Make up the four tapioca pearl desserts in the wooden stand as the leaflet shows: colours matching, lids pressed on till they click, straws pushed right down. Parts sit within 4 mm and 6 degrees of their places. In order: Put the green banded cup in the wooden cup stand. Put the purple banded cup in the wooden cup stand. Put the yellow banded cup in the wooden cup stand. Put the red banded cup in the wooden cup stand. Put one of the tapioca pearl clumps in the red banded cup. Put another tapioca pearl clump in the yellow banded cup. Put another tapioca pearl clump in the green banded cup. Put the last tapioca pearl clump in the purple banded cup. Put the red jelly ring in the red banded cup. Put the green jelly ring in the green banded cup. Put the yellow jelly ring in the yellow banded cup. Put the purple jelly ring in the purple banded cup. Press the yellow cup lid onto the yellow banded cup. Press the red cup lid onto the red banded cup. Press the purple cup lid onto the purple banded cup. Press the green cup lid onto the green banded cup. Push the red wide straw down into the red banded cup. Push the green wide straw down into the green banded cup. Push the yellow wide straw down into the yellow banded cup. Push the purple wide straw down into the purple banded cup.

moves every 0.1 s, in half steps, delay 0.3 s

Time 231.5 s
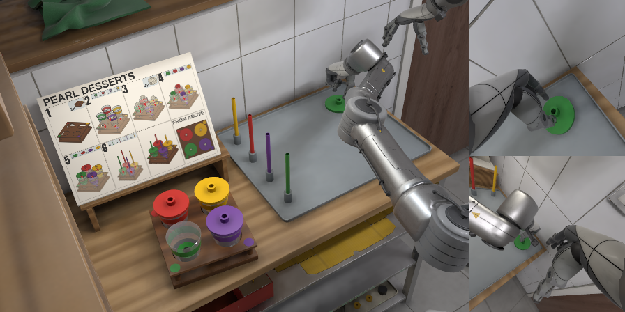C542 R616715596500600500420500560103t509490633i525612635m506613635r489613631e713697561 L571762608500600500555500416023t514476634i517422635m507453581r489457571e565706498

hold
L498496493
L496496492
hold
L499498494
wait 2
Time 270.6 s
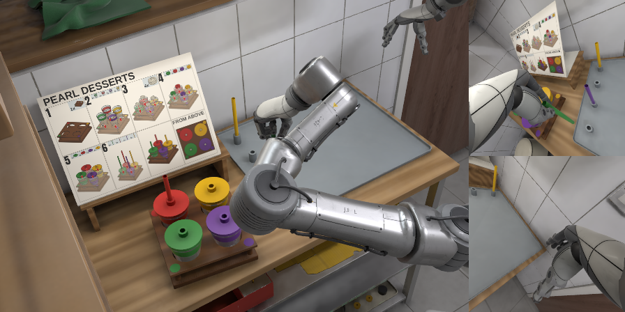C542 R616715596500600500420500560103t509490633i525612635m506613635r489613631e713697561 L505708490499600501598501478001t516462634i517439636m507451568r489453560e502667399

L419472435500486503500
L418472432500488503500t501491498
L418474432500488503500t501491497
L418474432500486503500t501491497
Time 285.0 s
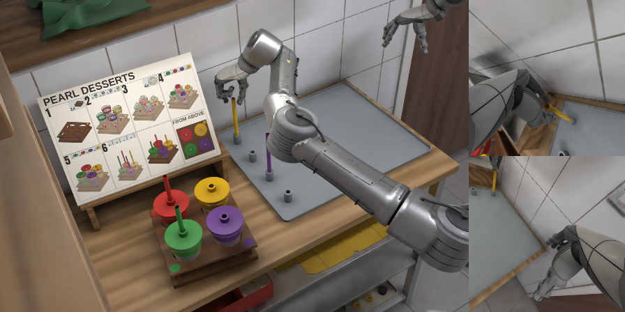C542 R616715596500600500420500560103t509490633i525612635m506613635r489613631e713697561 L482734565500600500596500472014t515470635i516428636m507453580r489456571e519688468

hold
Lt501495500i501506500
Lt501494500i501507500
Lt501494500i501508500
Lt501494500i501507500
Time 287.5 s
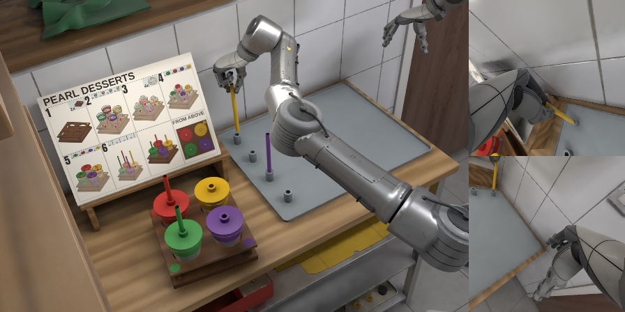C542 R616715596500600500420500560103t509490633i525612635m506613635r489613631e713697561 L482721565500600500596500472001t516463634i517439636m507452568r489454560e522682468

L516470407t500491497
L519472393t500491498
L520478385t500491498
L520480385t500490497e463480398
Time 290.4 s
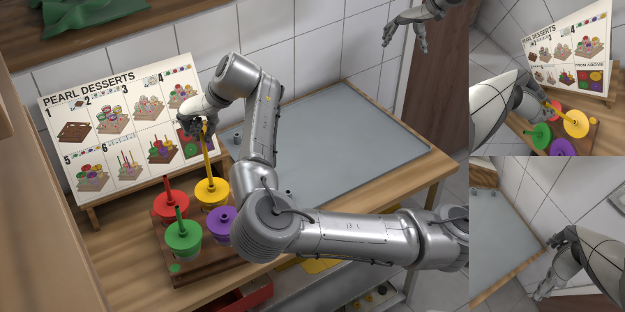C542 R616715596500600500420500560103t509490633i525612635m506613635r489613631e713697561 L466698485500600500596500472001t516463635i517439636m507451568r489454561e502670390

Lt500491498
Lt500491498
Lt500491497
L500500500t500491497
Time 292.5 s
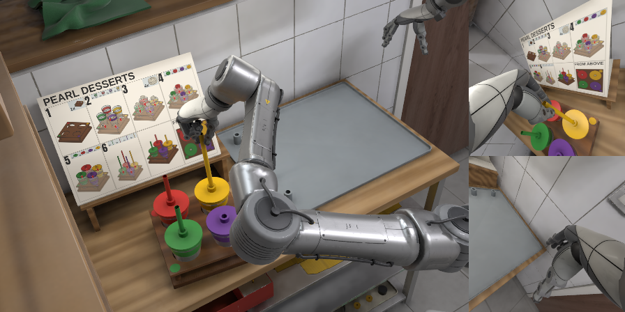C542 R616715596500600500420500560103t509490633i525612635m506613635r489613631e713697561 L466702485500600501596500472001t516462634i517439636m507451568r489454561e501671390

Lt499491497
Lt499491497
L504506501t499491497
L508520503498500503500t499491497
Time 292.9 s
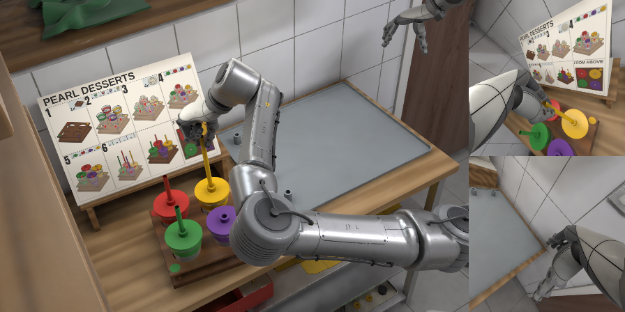C542 R616715596500600500420500560103t509490633i525612635m506613635r489613631e713697561 L466702485500600500596500472001t516462634i517439636m507451568r489454561e501671390

L508538506495500504500t499491497
L506550505495500504500t499491498
L506556502t499491498
L504554498499500502500t499491497
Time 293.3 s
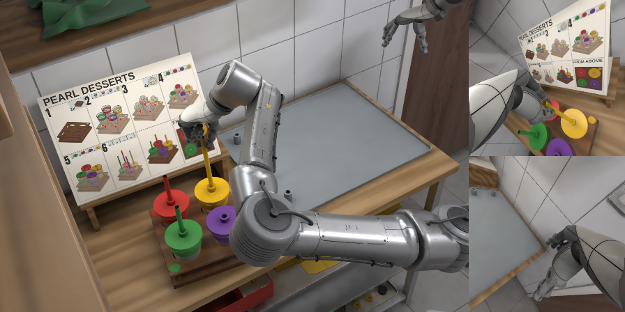C542 R616715596500600500420500560103t509490633i525612635m506613635r489613631e713697561 L466705486498600499596501472001t516462634i517439636m507451568r489454561e501673391

L502546497t499491497
L502536497t499491497e499506502
L502524494503502500500t499491497
L503516490507500500500t499491497
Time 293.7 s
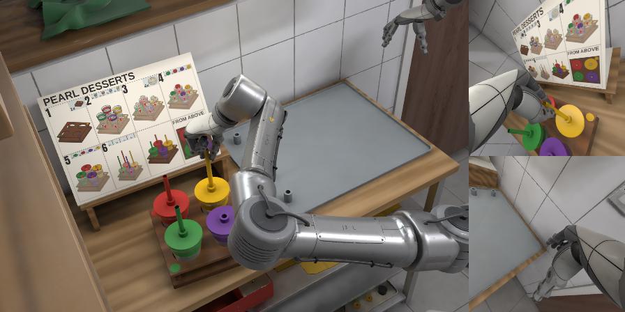C542 R616715596500600500420500560103t509490633i525612635m506613635r489613631e713697561 L467717486497600497596502472001t516462634i517439636m507451568r489454561e500676390

L502510487512500501500t499491498
L503506490513500502500t499491498
L502504491510500500500t499491497
L502502494t499491497
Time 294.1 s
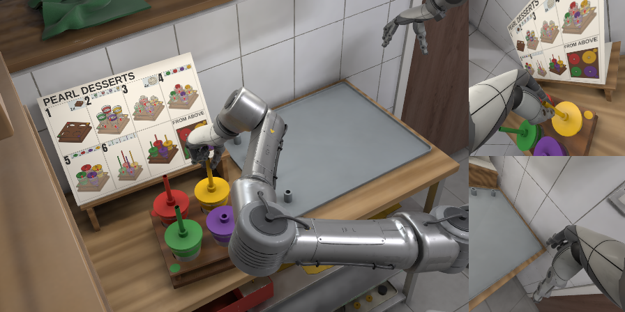C542 R616715596500600500420500560103t509490633i525612635m506613635r489613631e713697561 L467722485497600500596503472001t516463634i517439636m507451568r489454561e500677386

L502500501497500500500t499491497i502510496
L501502508489500502500t499491497
L503504510487500501500t499491498i502509497
L504508505t498491497
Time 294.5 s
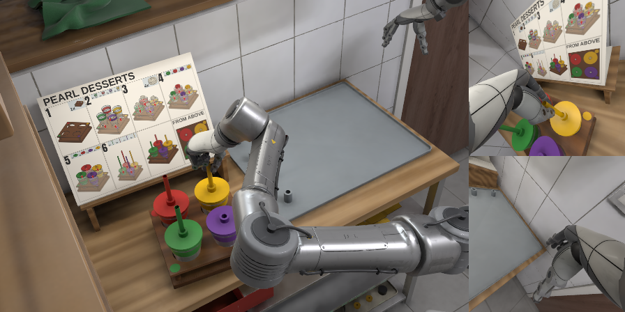C542 R616715596500600500420500560103t509490633i525612635m506613635r489613631e713698561 L467723484496600505596505472001t516463634i517439636m507451568r489454561e500677384

Lt499491497
L502500497t499491498
L501498498t499491498
Lt499491498
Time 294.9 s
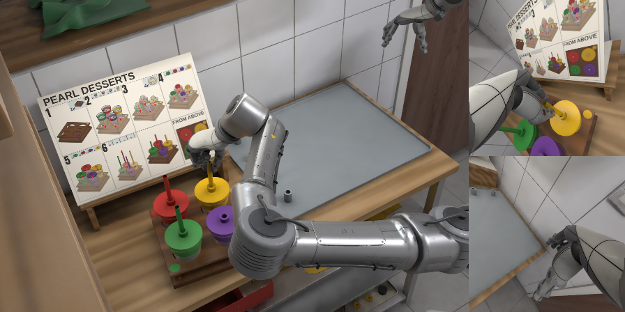C542 R616715596500600500420500560103t509490633i525612635m506613635r489613631e713697561 L467725486496600499596504472001t516463634i518440636m507451568r489454561e500677388

Lt499491497
Lt499491497
Lt499491497
Lt499496499i500505499
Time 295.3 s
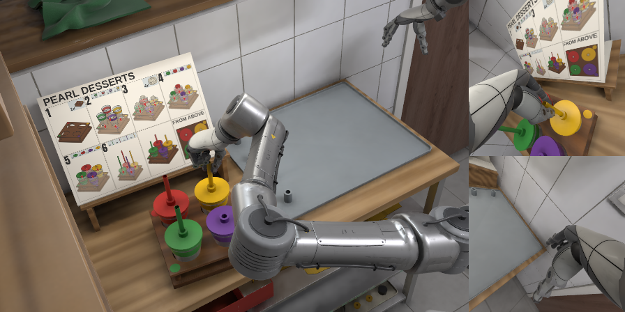C542 R616715596500600500420500560103t509490633i525612635m506613635r489613631e713698561 L467725486496600499596503472001t516463634i518440636m507451568r489454561e500677388

Lt500500501i500501500
Lt500501500i500499500
hold
Lt500500499i500499499
Lt500501500i500499500
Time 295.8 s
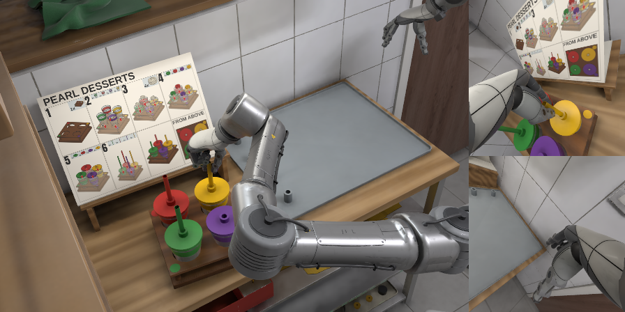C542 R616715596500600500420500560103t509490633i525612635m506613635r489613631e713698561 L467724486496600499596504472003t516464635i518439636m507451568r489454561e500677388

Lt499505500i499494500m500500501
Lt499508500i499490500m500500502r500502505
Lt499506500m500501507r500501506
Lt500502500i499496500m500501505r500501506
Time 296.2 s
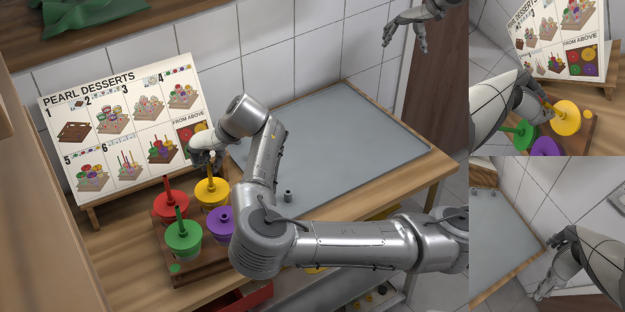C542 R616715596500600500420500560103t509490633i525612635m506613635r489613631e713698561 L467725486496600499596503472006t516466634i518436636m507451568r489454561e500677388

Lm500501507r500501505
Lt500499500m500501506r500501504
Lr500501503
hold
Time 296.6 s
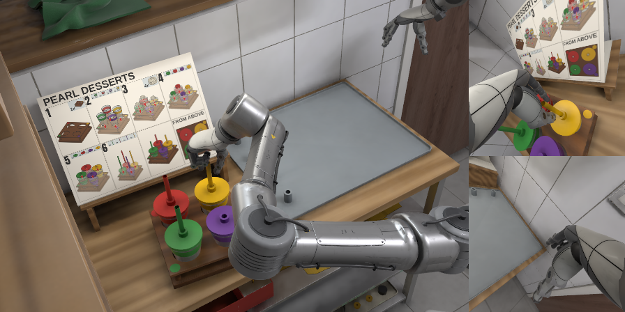C542 R616715596500600500420500560103t509490633i525612635m506613635r489613631e713698561 L467725486496600499596503472015t515471634i516428636m507453575r489456568e500677388

Lm499499501
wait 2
L501482498t500499500
L501466498
L503448500
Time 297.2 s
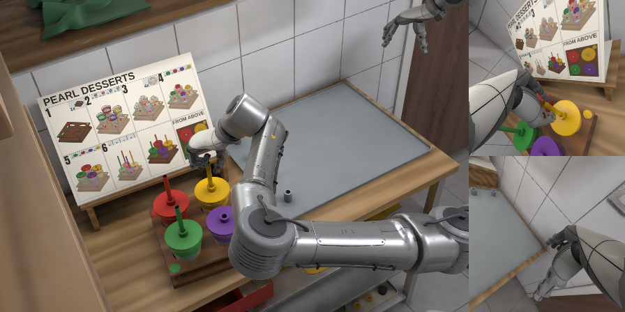C542 R616715596500600500420500560103t509490633i525612635m506613635r489613631e713698561 L467725486496600499596503472014t515471634i516428636m506453580r489457571e500677388

L506442502
L511454505
L516474512
L533482529
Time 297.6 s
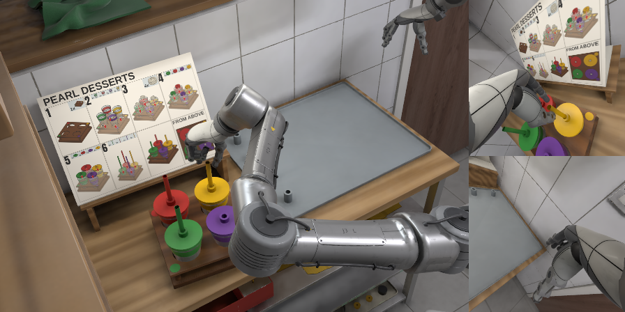C542 R616715596500600500420500560103t509490633i525612635m506613635r489613631e713698561 L467715486496600499596504472013t515470634i516428636m506453580r489457571e500675389

L552486548e497486552
L568492563501500498500
L576498568
L580504571500500497500
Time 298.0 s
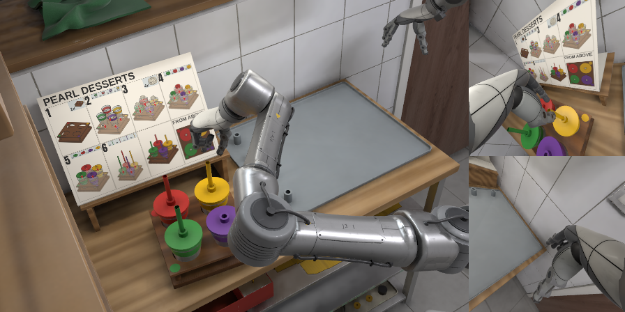C542 R616715596500600500420500560103t509490633i525612635m506613635r489613631e713697561 L476711494496600499596503472013t515470634i516428636m506453580r489457571e500673395

L580504571501502496500
L578508570e509492586
L576514568501500498500e512494585
L568522560501500498500e512502578
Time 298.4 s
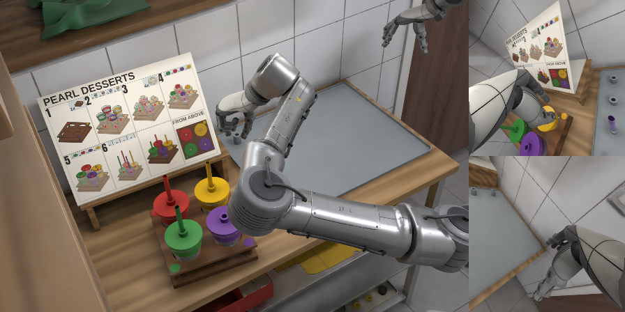C542 R616715596500600500420500560103t509490633i525612635m506613635r489613631e713697561 L492712509498600500596501471013t515470634i516428636m506453580r489457571e500672411

L553528549
L533528529501500498500
L516526512
L504524501501500498500
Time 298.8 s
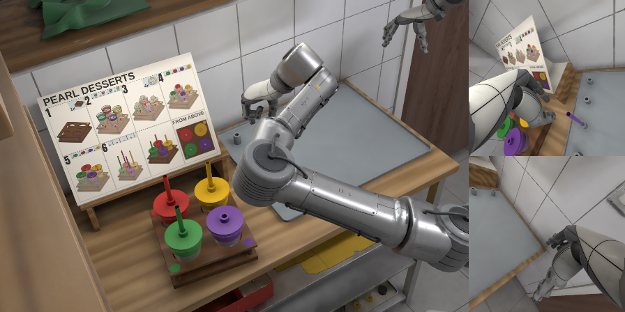C542 R616715596500600500420500560103t509490633i525612635m506613635r489613631e713697561 L504716520499600500596501471013t515470634i516428636m506453580r489457571e503671426

L501520498
L500512497
hold
hold
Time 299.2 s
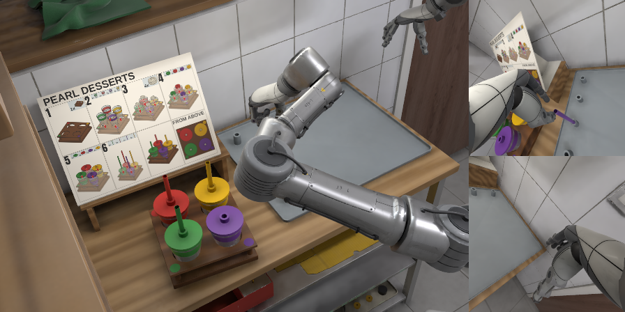C542 R616715596500600500420500560103t509490633i525612635m506613635r489613631e713697561 L506722522500600500596500471013t515470634i516428636m506453580r489457571e502674429

hold
hold
hold
L500498497
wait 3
L500522497
L498546496
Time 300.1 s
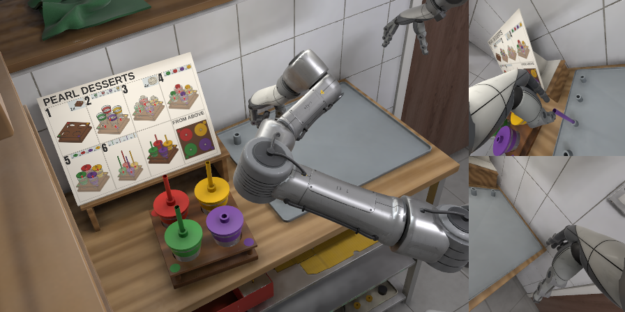C542 R616715596500600500420500560103t509490633i525612635m506613635r489613631e713697561 L506722522500600500596500471013t515470634i516428636m506453580r489457571e502674428

L498556496
L500548497
L501530498e498510506
L502514497
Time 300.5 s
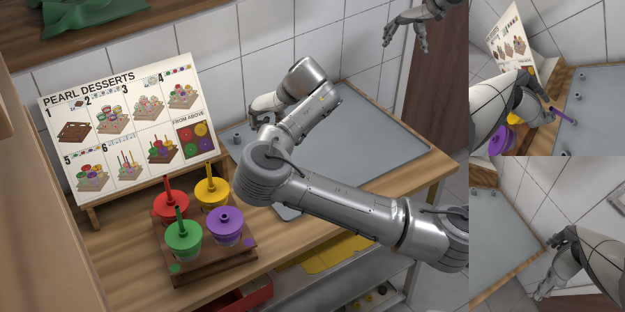C542 R616715596500600500420500560103t509490633i525612635m506613635r489613631e713697561 L506730522500600500596500471013t515470634i516428636m506453580r489457571e501678428

hold
hold
hold
Lt501496500i500505500
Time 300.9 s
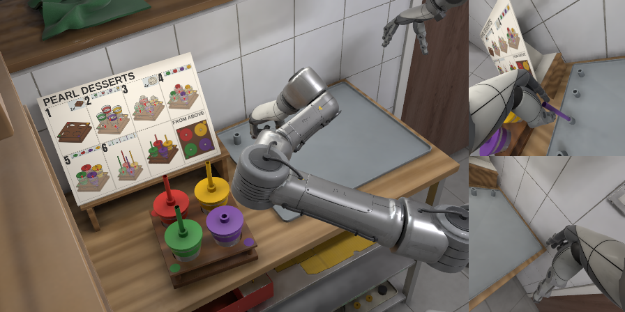C542 R616715596500600500420500560103t509490633i525612635m506613635r489613631e713697561 L506735521500600500596500471013t515470634i516428636m506453580r489457571e501679429

Lt501495500i500507500
Lt501495500i501507500
Lt501495500i501507500
Lt501496500i501507500
Lt501496500i501507499
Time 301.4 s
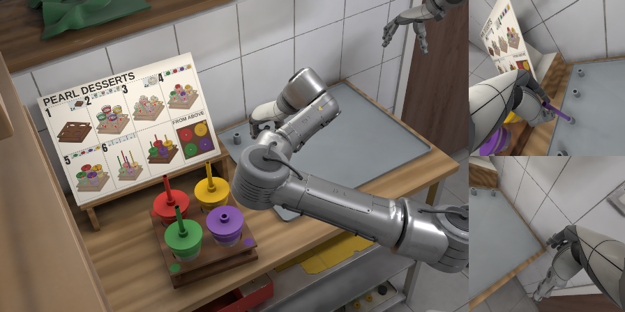C542 R616715596500600500420500560103t509490633i525612635m506613635r489613631e713697561 L506735521500600500596500471005t516465634i517434636m506453580r489457571e501679429

Lt500497499i500505498
Lt501492497i501508497m500500498r500500498
Lt501490497i501509497m501500496r500500497
Lt501490497r500500497
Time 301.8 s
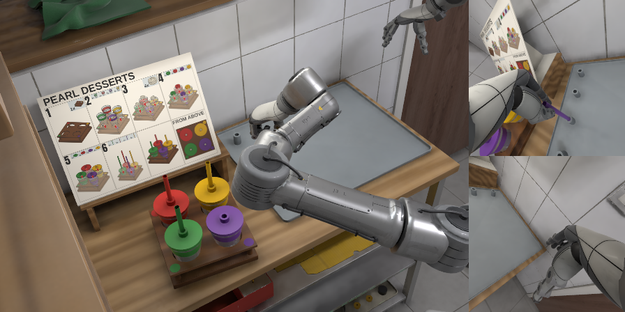C542 R616715596500600500420500560103t509490633i525612635m506613635r489613631e713697561 L506735521500600500596500471002t516463635i518439636m506453580r489457571e501679429

L501492498t501490497m500500497r500500497
L501478498t501491497m500500497r500500497
L501454498t501491498i502510497m500500497r500500497
L500430497
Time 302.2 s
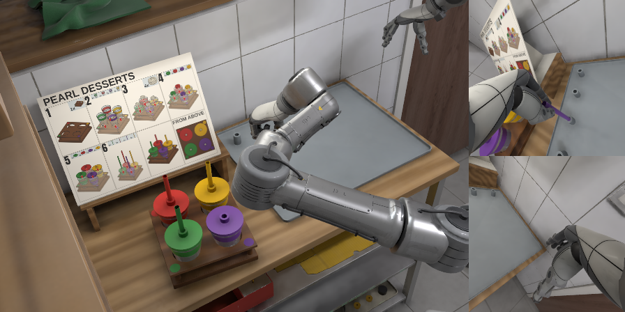C542 R616715596500600500420500560103t509490633i525612635m506613635r489613631e713697561 L506734521500600500596500471000t516462634i517439636m507452576r489457567e501679429

L500434497t501491498m500500497r500499497
L501464498
L501490498t501491497i501509497m500500497r500499497
hold
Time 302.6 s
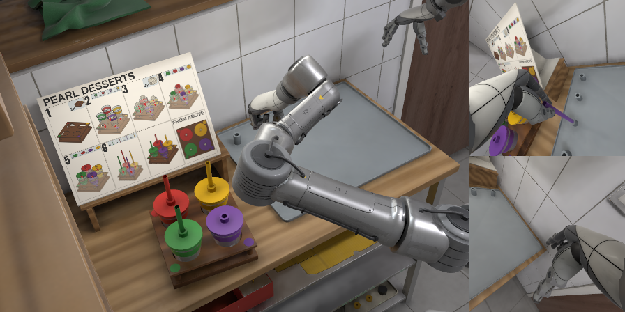C542 R616715596500600500420500560103t509490633i525612635m506613635r489613631e713697561 L506722521500600501596500471000t516463635i518439636m507452572r489456563e502674428

Lt501491497m500499497r500499499
L501494496
L499482492t501491498r499498499
L491470478500498500500
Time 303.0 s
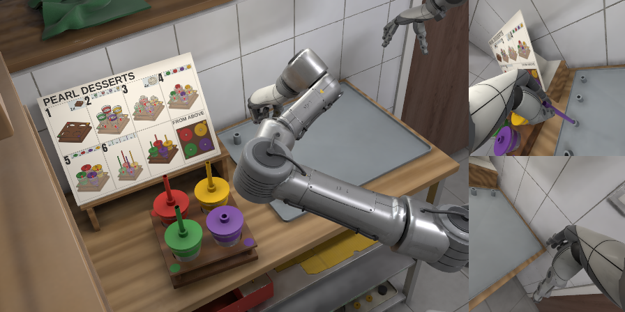C542 R616715596500600500420500560103t509490633i525612635m506613635r489613631e713697561 L506722522500600500596500471001t516462634i518439636m507452568r489455561e502674428

L480458456500496500500t501490497
L471452434500496500500
L465454420500494500500e496482428
L460456413500494500500e498484422
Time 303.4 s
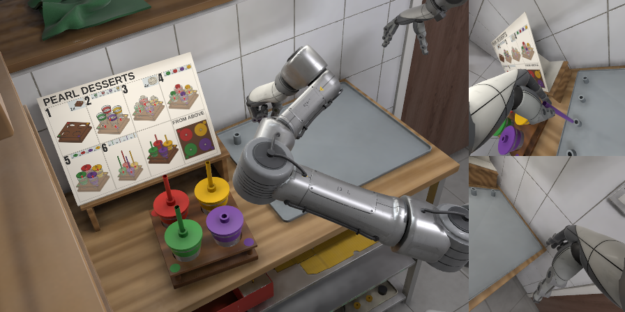C542 R616715596500600500420500560103t509490633i525612635m506613635r489613631e713697561 L504716517500600500596500473001t516462635i517439636m507451568r488453560e502672423

L459458410500492500500t500491498e501490421
L459462410499492502500e504494421
L462462410499492502500
L460464409497494500500t501490497
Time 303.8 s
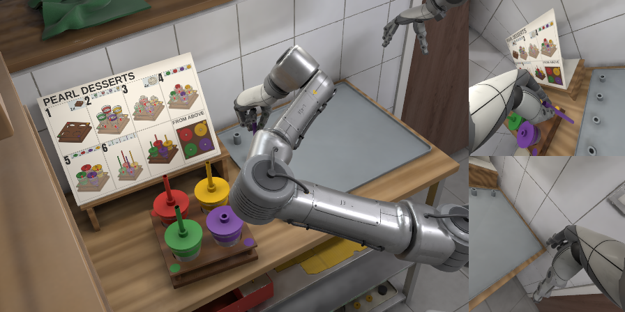C542 R616715596500600500420500560103t509490633i525612635m506613635r489613631e713697561 L494706498500600501598501478001t516463635i517439636m507451568r488453560e501668406

L459464410498494499500
L459466410500492500500
L460466409499492502500
L462474413499492502500
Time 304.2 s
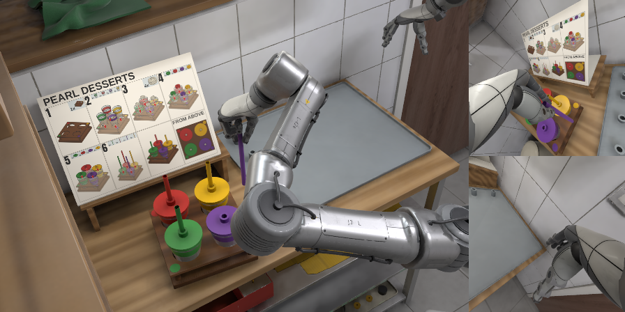C542 R616715596500600500420500560103t509490633i525612635m506613635r489613631e713697561 L486700481499600501598501482001t516462635i517439636m507451568r488453560e503668388

L465484420
L475494439500496500500
L486502465
L495510486499498502500
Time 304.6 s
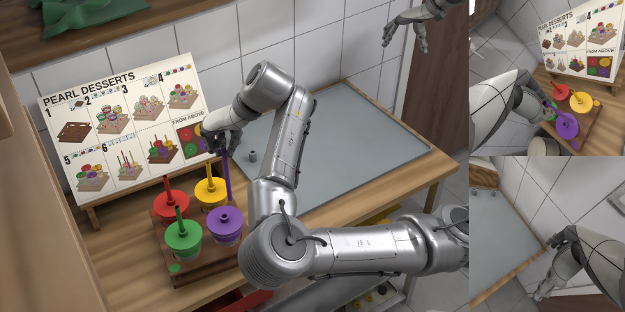C542 R616715596500600500420500560103t509490633i525612635m506613635r489613631e713697561 L478695463499600501599501487001t516462635i517439636m507451568r488453560e506670373

L500514497
L501514498
L502508497
L502504497
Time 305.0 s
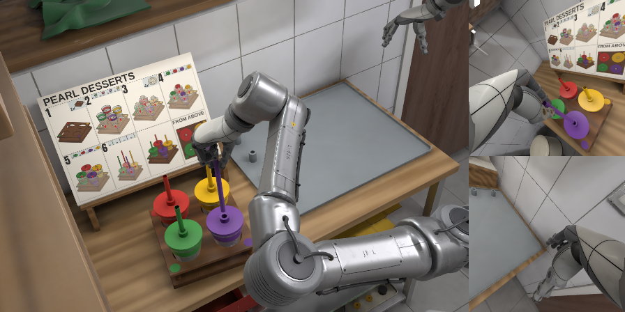C542 R616715596500600500420500560103t509490633i525612635m506613635r489613631e713698561 L475697459498600501599502488001t516462635i517439636m507451568r488453560e508672369

hold
hold
hold
hold
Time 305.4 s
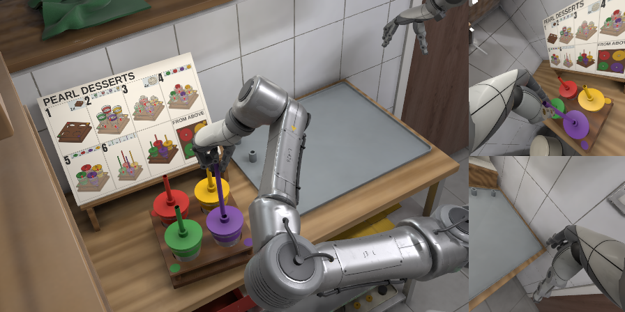C542 R616715596500600500420500560103t509490633i525612635m506613635r489613631e713697561 L475698459498600501599502488001t516462635i517439636m507451568r488453560e508672368

Lt500491497
L504498501
hold
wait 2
L502502497
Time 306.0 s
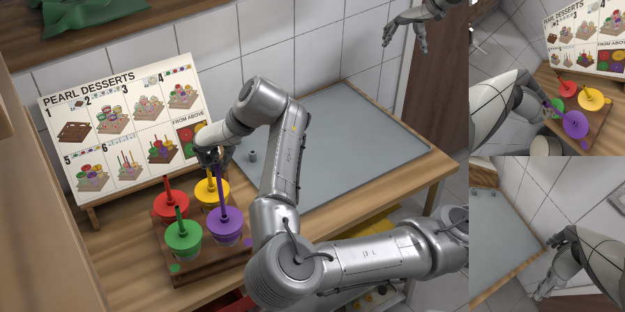C542 R616715596500600500420500560103t509490633i525612635m506613635r489613631e713697561 L476698459498600501599502488001t516462634i517439636m507451568r488453560e508672368

L502508497
L501508498
L503504500
L503500500
hold
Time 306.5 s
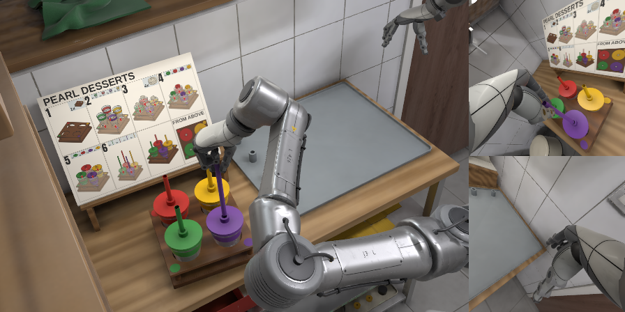C542 R616715596500600500420500560103t509490633i525612635m506613635r489613631e713697561 L476699459498600501599502488001t516462634i517439636m507451568r488453560e508672368

hold
L501500498
hold
L501502498
L501502498
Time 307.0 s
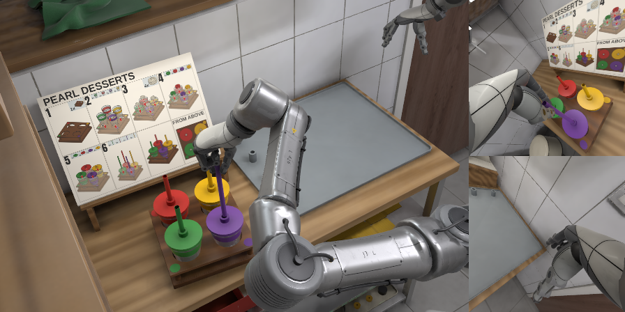C542 R616715596500600500420500560103t509490633i525612635m506613635r489613631e713697561 L476700459498600501599502488001t516462634i517439636m507451568r488453560e508672368

L501506498
L503510500
hold
hold
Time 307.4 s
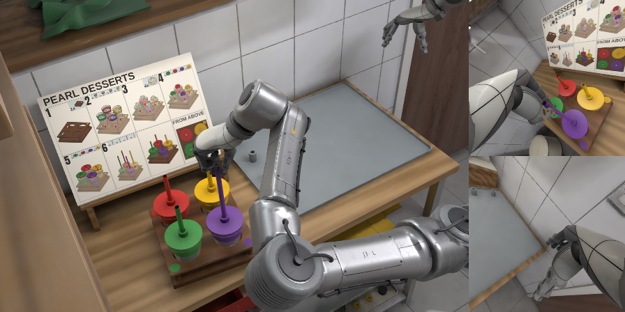C542 R616715596500600500420500560103t509490633i525612635m506613635r489613631e713697561 L476701459498600501599502488001t516462634i517439636m507451568r488453560e508672368

Lt500491497
Lt500491497
L502500497t500491497
L504514495502500501500t500490497
L508530493502500504500t500490497
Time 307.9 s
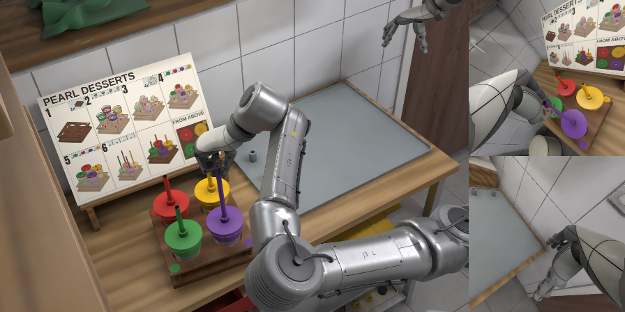C542 R616715596500600500420500560103t509490633i525612635m506613635r489613631e713697561 L476702459498600501599502488001t516462634i517439636m507451568r488453560e508673367

L509546494504500505500t500491498
L508554496506500505500t500491498
L505554496t500490497
L502550497502500501500t500490497
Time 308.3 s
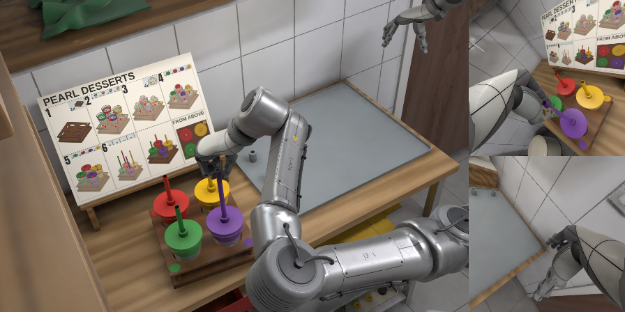C542 R616715596500600500420500560103t509490633i525612635m506613635r489613631e713697561 L476707458496600502599504488001t516462634i517439636m507451568r488453560e508674365

L501540498t500490497
L500530500501500498500t500491497
L493520500500500490500t500491497
L487514498502500484500t500491497
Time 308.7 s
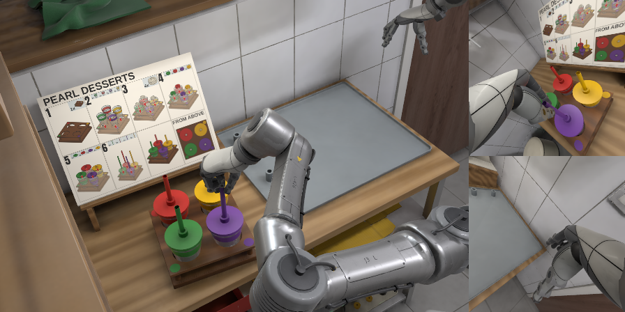C542 R616715596500600500420500560103t509490633i525612635m506613635r489613631e713697561 L477719458495600504599506488001t516462634i517439636m507451568r488453560e509676363

L494506498502500491500t500491497
L505502496501500506500t500490497
L510498503497500510500t500490497
L510498507491500508500t500491497
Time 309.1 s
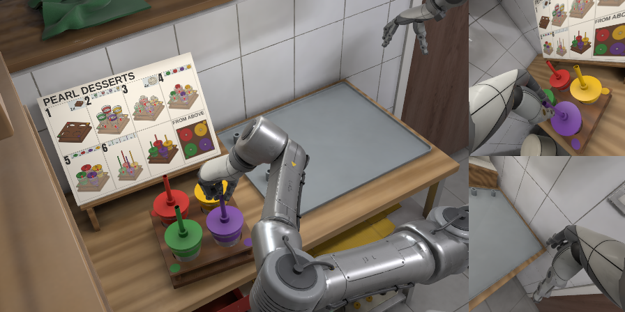C542 R616715596500600500420500560103t509490633i525612635m506613635r489613631e713697561 L475723458502600504599498488001t516463634i517439636m507451568r488453560e509676362

L503500510489500502500t500491498
L495502506490500493500t500491498
L492500501497500488500t500490497
L494500495503500490500t500490497
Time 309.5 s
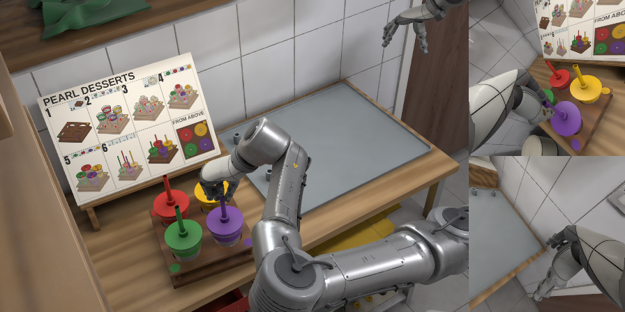C542 R616715596500600500420500560103t509490633i525612635m506613635r489613631e713697561 L476723459497600500599503488001t516462634i517439636m507451568r488453560e507676366

L500500493506500499500t500490497
L506502492505500506500t500491497
L508506496t500491497
L506508499t500491497
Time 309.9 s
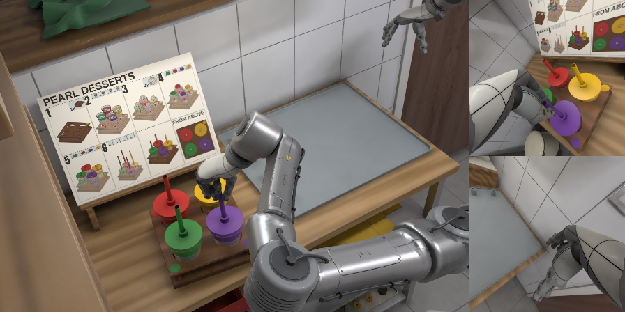C542 R616715596500600500420500560103t509490633i525612635m506613635r489613631e713697561 L475724459503600499599496488001t516462634i517439636m507451568r488453560e507676366

Lt500491497
L501498498t500491497
Lt500491498
Lt500491498
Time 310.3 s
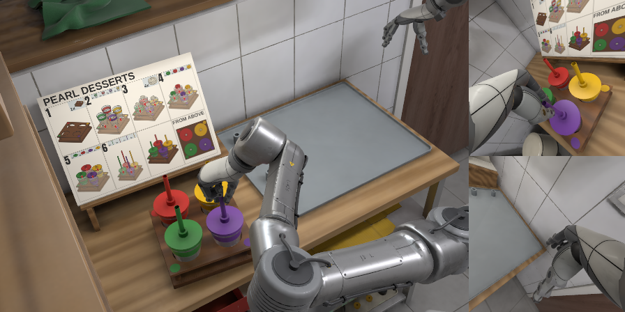C542 R616715596500600500420500560103t509490633i525612635m506613635r489613631e713697561 L475725459500600501599500488001t516462634i518440636m507451568r488453560e508676365

Lt500490497
Lt500490497
Lt500493498i501506498
Lt500498499i500502499
Lt500501500i500499500
hold
Lt500501500
Lt500501500i500499500
Lt500503500i500497500
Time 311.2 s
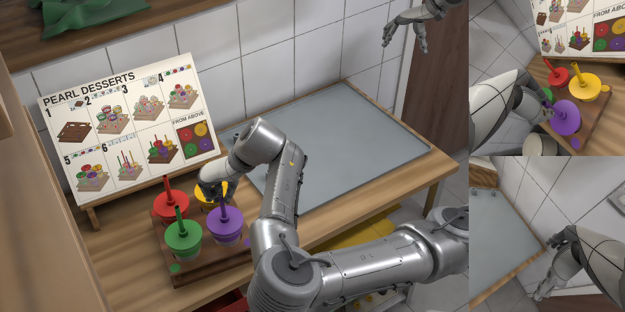C542 R616715596500600500420500560103t509490633i525612635m506613635r489613631e713697561 L475725459501600500599499488003t516464634i517438636m507451568r488453560e508676365

Lt499506500i499492500m500501503r500501503
Lt499507500i499491500m500502505r501503507
Lt499504500m500501508r501503507
Lt500501500m500500505r500502506
Lt500499500m500500503r500500504
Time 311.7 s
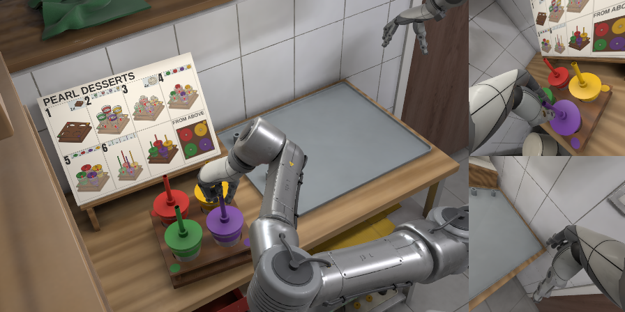C542 R616715596500600500420500560103t509490633i525612635m506613635r489613631e713697561 L475725459501600500599499488010t515469634i517433636m507452570r489454562e508676365

Lm500500502r500500503
Lm500500502
Lm500500502
Li500501499m499500502
